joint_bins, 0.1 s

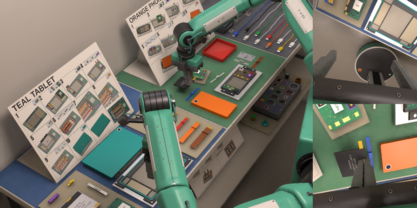R joints -54 137 41 97 -61 69 -39, 594 -314 57, -8 2 -100, -96 25 8, 1. L joints 111 51 -86 109 -70 104 -119, 511 246 227, 0 0 -100, 0 -100 0, 110. Torso joints 501. Base. Camera 137 1173 1318, 28 -70 -66, -94 -34 -4

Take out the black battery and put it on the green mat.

124 131 127 127 124 121 130 0 128 128 128 128 128 128 128 255 128 128 128 128
